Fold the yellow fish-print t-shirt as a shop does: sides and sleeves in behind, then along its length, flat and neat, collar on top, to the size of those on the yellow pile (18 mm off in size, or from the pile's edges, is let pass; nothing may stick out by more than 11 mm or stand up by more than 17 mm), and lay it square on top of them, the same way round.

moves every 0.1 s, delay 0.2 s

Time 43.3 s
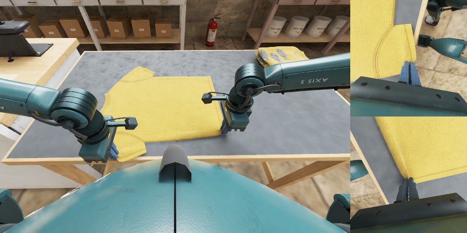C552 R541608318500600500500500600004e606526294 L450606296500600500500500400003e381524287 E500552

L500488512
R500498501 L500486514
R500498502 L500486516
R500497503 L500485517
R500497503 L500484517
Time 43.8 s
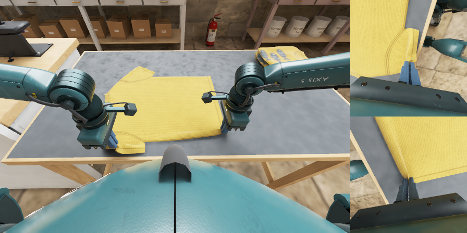C552 R541608318500600500500500600004e606526294 L450599302500600500500500400003e381521286 E500552

R500497503 L499484517e502490499
R500497503 L500484518
R500495504 L500483518
R500494505499500500500 L500482518
R500492507497500500500 L500481517499500500500
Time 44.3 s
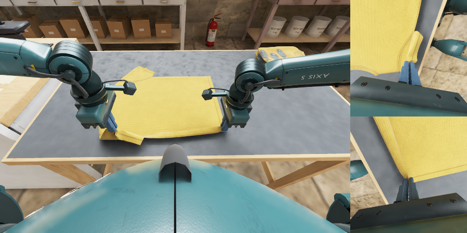C552 R541606320500600500500500600004e605526294 L450591311500600500500500400003e382517286 E500552

R500491508496500500500 L500481518
R500491510495500500500 L500482518498500500500
R500491511494500500500e493495505 L499483518498500500500
R500493512493500500500 L499487518498500500500
R500495511493500500500 L500492519498500500500
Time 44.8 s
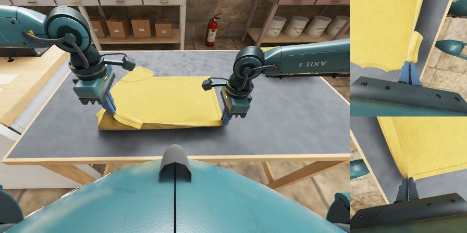C552 R541602324500600493500507600004e604524295 L450581321500600497500497400003e384514287 E500552

R499498511493500500500 L500497519497500500500
R499501512492500500500 L500500520496500500500
R499502513490499500500 L500502520495500500500
R500503513489500500500 L500503520495500500500
R500504510490500500500 L500504519495500500500e514501512
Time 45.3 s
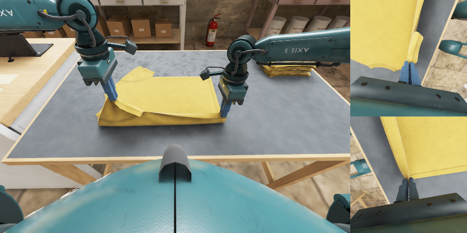C552 R540600331500598479500521598004e599525300 L450578331500600491500491400003e389513292 E500552

R500504508491500500500 L499505519495500500500
R500504506492500500500 L499508517496500500500
R500504506492500500500 L500512516496500500500
R500505505492500500500 L500515515496500500500
R500505504493500500500 L500518515496500501500
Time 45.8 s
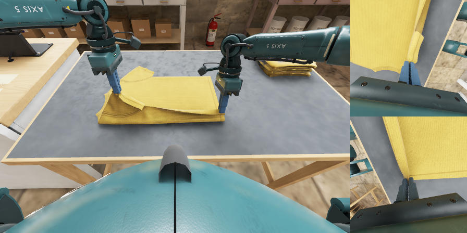C552 R540602336500593462500538593004e591529305 L450581341500598482500482402003e396515298 E500552

R500505503494500500500 L499519515496500501500
R500504503494500500500 L500518515497500500500
R500503503495500500500 L500517515497500500500
R500502502496500500500 L500516514497500500500
R500502502496500500500 L500515514497500500500
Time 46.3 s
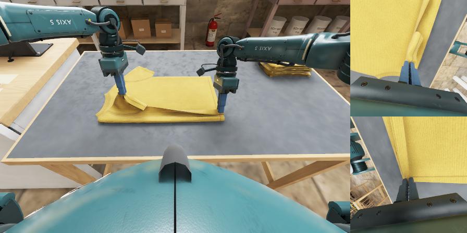C552 R541604338500587451500549587004e585534308 L450590349500597475500475403003e403521305 E500552

R500502502496500499500 L500514514498500500500
R500501502496500499500 L500514513498500500500
R500501501497500500500 L499513512498500500500
R500501501498500500500 L500511511498500500500
R500501501498500500500 L500510510498500500500
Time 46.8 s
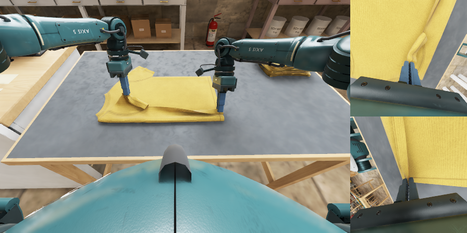C552 R541605339500584445500555584004e581536310 L450598356500595470500470405003e411528310 E500552

R500501500 L500509509
R500501500499500500500 L500508508499500500500
R500500500499500500500 L500507506499500500500
L500506505
L500505504
